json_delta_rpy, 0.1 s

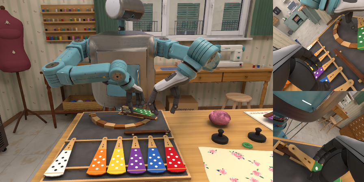R 367 68 62, 5 6 -100, -75 66 0, 28, tips 15 21 125, 21 62 125, 4 65 125. L 580 159 144, 0 0 -100, 1 100 0, 41, tips 15 -19 124, 21 -75 125, 4 -75 125. Base. Camera 1112 49 385, -95 3 -30, 3 100 -1

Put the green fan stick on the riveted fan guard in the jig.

{"right": {"position": {"x": -0.7, "y": 0.3, "z": 0.0}, "grip": 0.13}}
